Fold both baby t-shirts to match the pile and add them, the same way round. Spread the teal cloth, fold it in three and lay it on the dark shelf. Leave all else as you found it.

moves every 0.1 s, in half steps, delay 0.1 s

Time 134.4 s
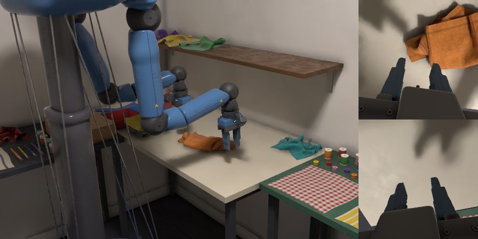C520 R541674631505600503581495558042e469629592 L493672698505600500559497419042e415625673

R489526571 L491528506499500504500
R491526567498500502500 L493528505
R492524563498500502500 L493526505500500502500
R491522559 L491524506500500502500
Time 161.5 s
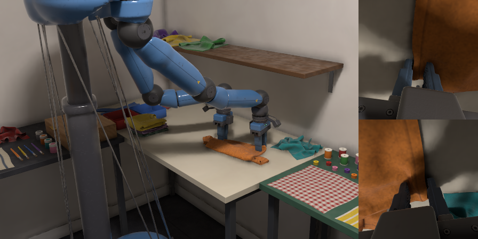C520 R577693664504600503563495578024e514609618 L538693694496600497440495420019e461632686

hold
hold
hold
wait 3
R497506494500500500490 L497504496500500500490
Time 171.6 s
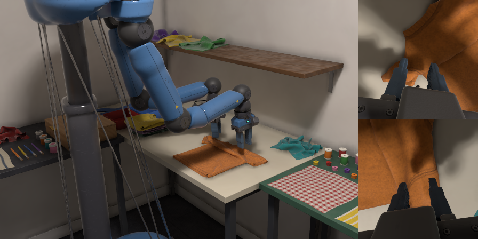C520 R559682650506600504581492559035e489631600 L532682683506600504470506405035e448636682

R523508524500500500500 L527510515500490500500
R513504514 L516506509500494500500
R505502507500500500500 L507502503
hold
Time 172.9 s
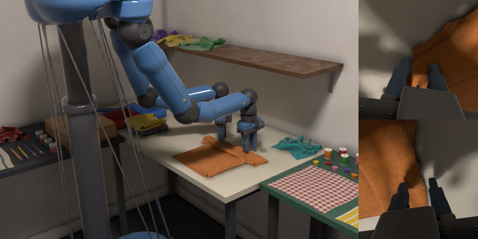C520 R563690655503600502581497559035e498625606 L537690686502600502476503403035e456634683

R500524500497500505500 L500524500497500505500
R500512500 L498512500
L498508500
hold
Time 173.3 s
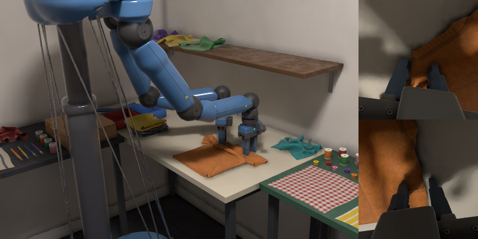C520 R564693656500600500581500559035e501623608 L537693686500600500476500403035e458634683

hold
R493504495500500500483 L497508493500500500483
R488504490 L495508487
L496508489
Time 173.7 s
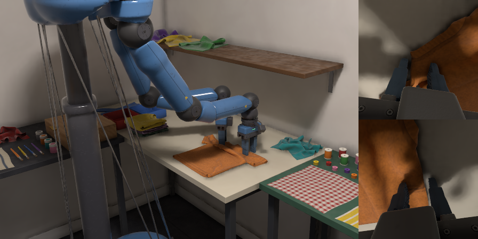C520 R563693655500600500581500559035e500623608 L537693685500600499476499403032e458634683

hold
hold
hold
hold
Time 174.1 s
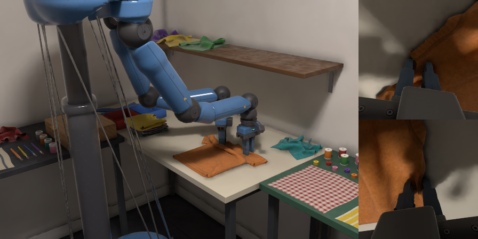C520 R562694654500600500581500559018e499624607 L537693684500600499476499403018e458634683

hold
hold
R495504495500500500491 L495508495502500500491
R490504492500500500491 L494508489502500500491
R491506494500500500491 L496508491500500500491
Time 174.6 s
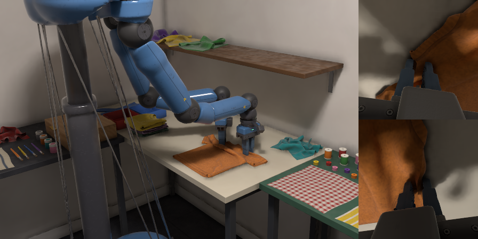C520 R562693654500600500581500559017e498625607 L537693684500600500476500403017e457634683

R495504497500500500495 L497508494
hold
hold
hold
hold
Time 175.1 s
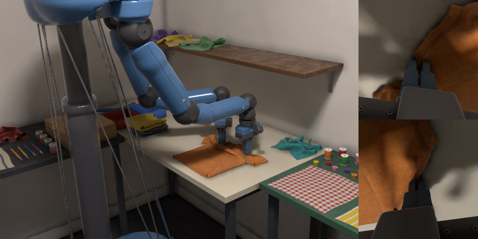C520 R561693653500600500581500559003e497626606 L537693682500600499476500403008e457634683

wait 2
R502496500500502500500 L498498500
R502486498500504500500 L500488502
R504474497500506500500 L504478501502502500495
R504468497500510500500 L508468498502504500500
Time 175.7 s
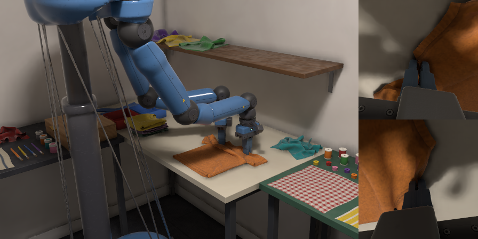C520 R561692653500600500582500558003e497626606 L537692683500600500476500403007e457634683

R507468495500514500500 L512468498500506500500
R511472492500518500500 L516472501500506500500
R515476493500522500500 L523476502500508500500
R517480493500524500500 L529480503500510500500
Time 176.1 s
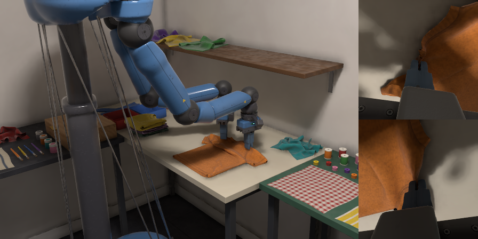C520 R562685652500600500587500549003e498626605 L539685683500600500472500404002e460633682

R515484493500520500500 L523484502500508500500
R509488496500514500500 L516488501500506500500
R504494497
L502498500
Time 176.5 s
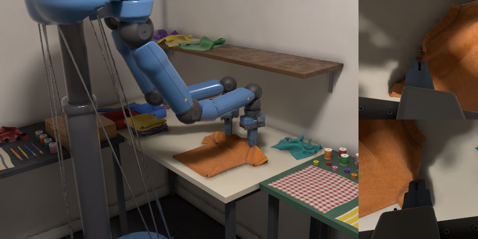C520 R566682651500600500594500535003e500625605 L544682683500600500466500406002e465631683

hold
R500500500
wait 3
L498500500
hold
hold
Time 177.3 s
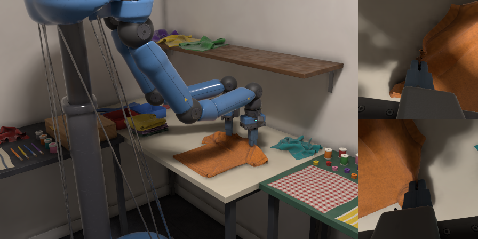C520 R566682651500600500594500535003e500625605 L545682683500600500466500406002e465631683

hold
R504502499500504500500 L504500501500502500500
R508502498500506500500 L513502504
R512504498500508500500 L519504504500506500500
R514506497500510500500 L524506506500508500500
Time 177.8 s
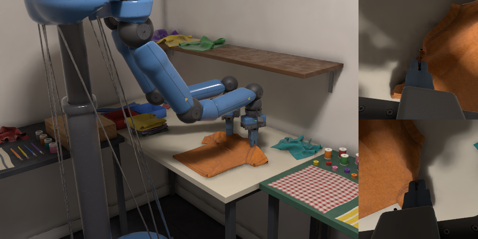C520 R567682650500600500595500533003e500624606 L546682683500600500465500406002e466631683

R516506497500510500500 L526506507500506500500
R516506499500510500500 L522508508500506500500
R515512501500510500500 L518510509500506500500
R515514501500508500500 L516514509500506500500
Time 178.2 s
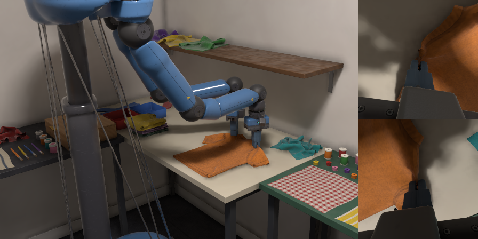C520 R570684650500600500597500525003e503622606 L551684685500600500460500408002e471628683

R515518501500508500500 L514518508
R515520503500508500500 L511520506500502500500
R513516504 L507516505500502500500
R506510501500502498500 L507510503500502498500
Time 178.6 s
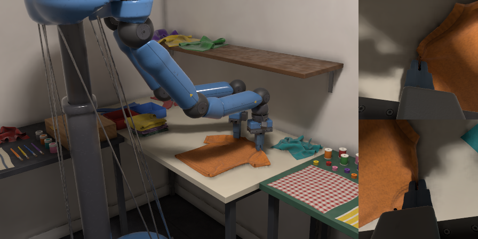C520 R573688650499600500598500519003e507620608 L554688686499600500457500410002e475627684

R502504500500502498500 L502506502
hold
hold
hold
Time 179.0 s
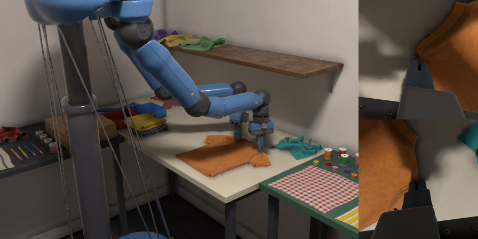C520 R574689651500600500598500518003e507619608 L555689687500600500457500410002e475626684

R500502500 L500502500
R500506500 L500504500
R500506502 L500506502
R500506500 L500506502
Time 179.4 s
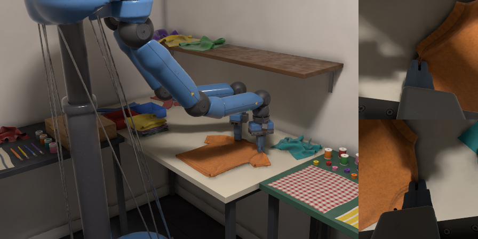C520 R574690651500600500598500518003e507619608 L555690687500600500457500410002e475626684

R500504500
hold
L498500500
hold
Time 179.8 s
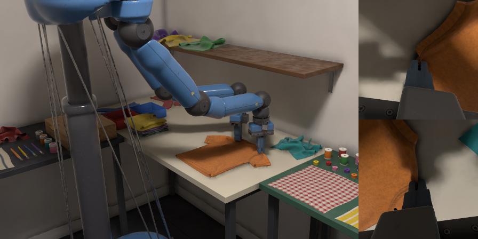C520 R575691651500600500598500518003e508619609 L555691687500600500457500410002e476626684

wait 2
R504500501500500500527 L503500504500500500528
R509502502 L503502507
R515502503502500498500 L507502515502500500500
R521500504 L510502520504500497500
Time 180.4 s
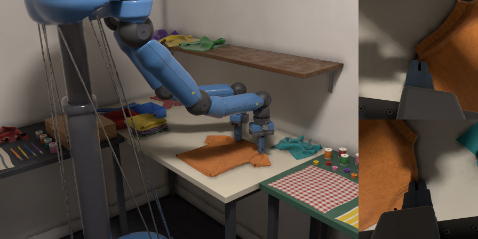C520 R576691651500600500598500518009e509618609 L556691688500600500457500410007e476626685

R519498504504500497500 L510498518503500495500
R515496501503500495500 L505496515503500495500
R508488498505502493500 L502486512505496493500
R504476497507504493500 L500476508506494491500
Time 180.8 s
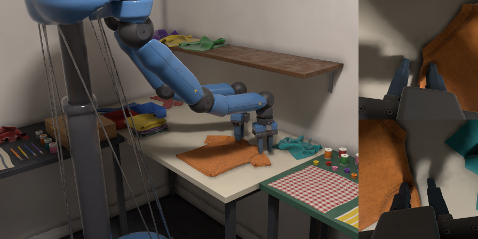C520 R580691652503600502598497518030e511616610 L558691692503600502457503410030e476626685

R497470496506504491500 L497470505506494491500
R498470498506504491500 L497470505506492491500
R500482500505502495500 L497482505
L500494502502498498500
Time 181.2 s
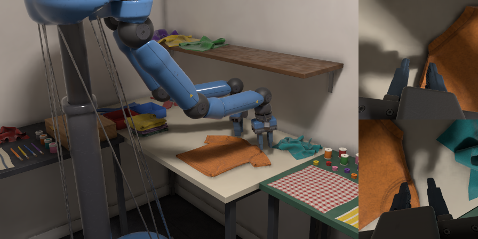C520 R580685651510599507598489514030e506621606 L557685694510599507462510408030e472628685

R500502500500500500500
hold
R498498498500502500510 L498500500500498500508
R491490498502508500500 L491494504500490498500
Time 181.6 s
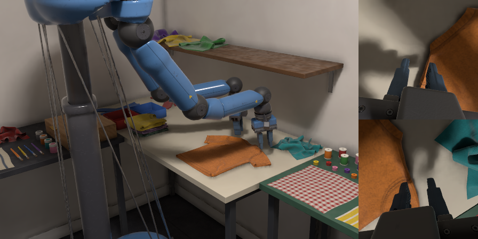C520 R580685651510599508598489514030e505621606 L557685694511599508463511408030e471628685

R478482494502514500500 L482486510500482498500
R459480490502520500500 L470484512498476498500
R440480487502524502500 L460486514495470497500
R424482484503526504500 L452490515495466497500
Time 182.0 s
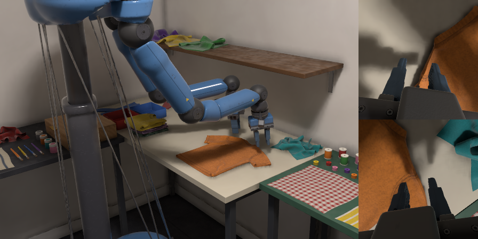C520 R575681650512599508599488504040e500625603 L554682696511599508475511404038e467630685

R413484482503526504500 L450490514497464496500
R409486481504528501500 L449490512498464498500
R409490483505528503500 L451492511496466499500
R414494488503526504500 L457494508496470499500
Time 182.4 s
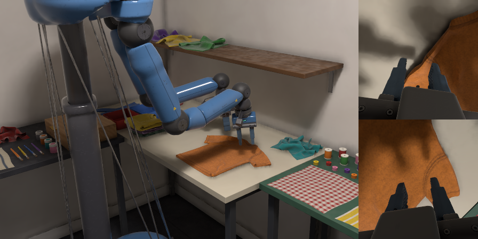C520 R557678646512599508598490483040e485633596 L543680699511599508502508400038e457634685

R419496493501526504500 L464498505498474498500
R424500498499526506500 L472502501496476501500
R425504504499526506500 L475502499495478505500
R420508507499526506500 L477504498495480505500
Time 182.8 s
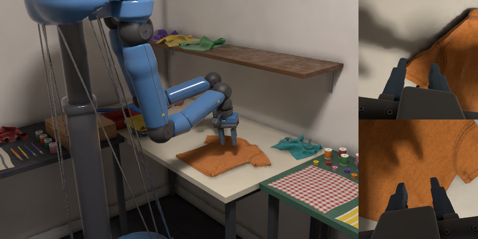C520 R538677645511599507592493463040e473636590 L534679700510599508524505403038e450636685

R416510510497528507500 L477506498495478505500
R415512514498528509500 L475506497495478505500
R416514516498528509500 L477508496495480505500
R416514516499528506500 L479510496495482505500
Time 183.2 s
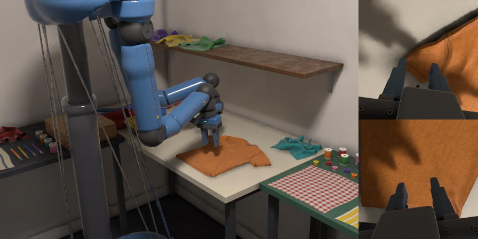C520 R522678647508600504584495446040e466637585 L530680700506600505538503407038e448636685

R420512518499528506500 L481508498496482503500
R426514518499526506500 L483508497496484503500
R432514517499522506500 L485508497496486503500
R441512513499518506500 L487508496496488503500
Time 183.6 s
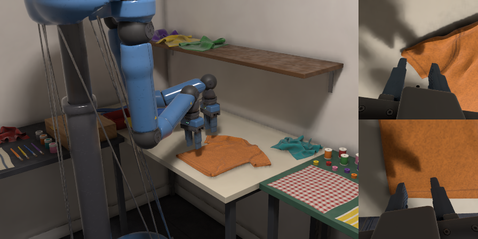C520 R502682651504600501569498428040e462638582 L525683699502600502552501414038e446636685

R453508511499516506500 L489506498496490503500
R467506508499512504500 L494504499498492502500
R479504506 L496502499
R491500504500502502500
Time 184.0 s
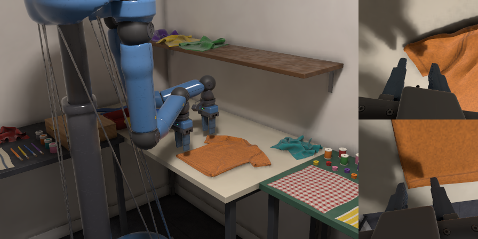C520 R492684654501600500560500420040e462638581 L522684699500600500558500419038e444637685

hold
hold
hold
R500510502 L500510502
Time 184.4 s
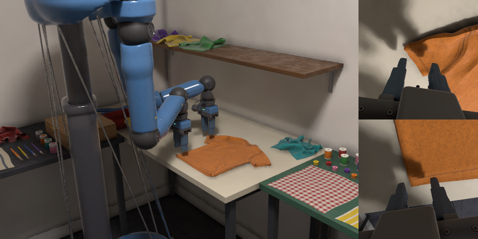C520 R490684654500600500559500419040e462638581 L522684698500600500559500419038e444637685

R501522504 L499522504
R503532504 L500532508
R503536504 L500536508
R503532504 L502532508
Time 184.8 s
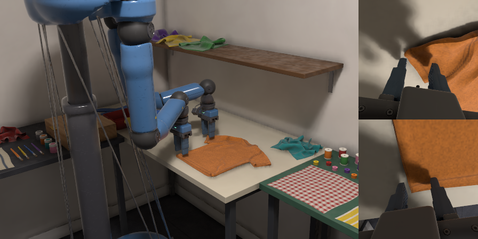C520 R491689655500600500559500419040e462638581 L522689699500600500559500419038e444637685

R503524504 L501524506
R500514502 L500512502
L498506500
hold
